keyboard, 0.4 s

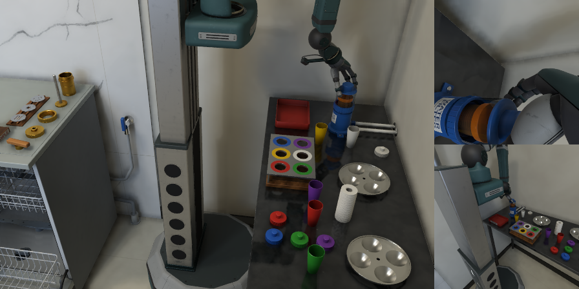R 467 739 1363, 29 87 -39, 66 11 74, 81, tips 15 -1 125, 21 94 126, 4 96 125. Camera 1766, 0 58 81, 100 0 0

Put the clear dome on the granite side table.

> a1 f1 i1 l6 x31 thumb 0 5 -1 index 0 -8 0 middle 0 -9 0
